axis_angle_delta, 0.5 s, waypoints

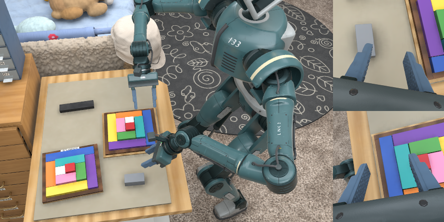R 418 -8 149, 12 61 -79, 98 -19 0, 60. L 473 196 105, 56 -33 -76, -51 -86 0, 48. Base. Camera 638 885 1163, -21 -62 -75, -95 32 0

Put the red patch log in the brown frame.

right position: -0.4 0.0 0.3; rotation: -0.09 0.94 0.33 0.3
left position: 0.0 0.0 0.0
base: 0.0 0.0 0.0
